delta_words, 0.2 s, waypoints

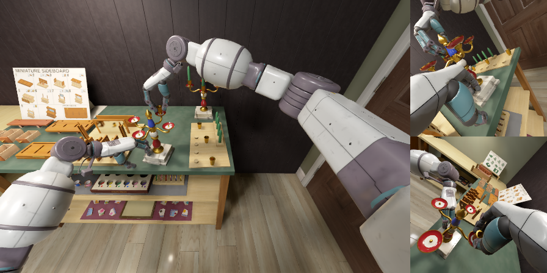R -201 332 610, 1 100 0, -100 1 2, 13, tips 21 42 153, 34 75 155, 9 76 154. L -295 518 473, 26 93 26, -69 36 -63, 61, tips 22 -17 153, 30 -99 155, 6 -99 154. Base. Head -24 40. Camera 560, 0 63 77, 100 0 0

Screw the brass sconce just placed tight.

R left 1 down 2 away 2 cw 21 close 13t502520493i498489496m500491496 L down 16 near 1 tipnear 2 tipleft 1 close 15t500501500i500500500m500509500 B500500500
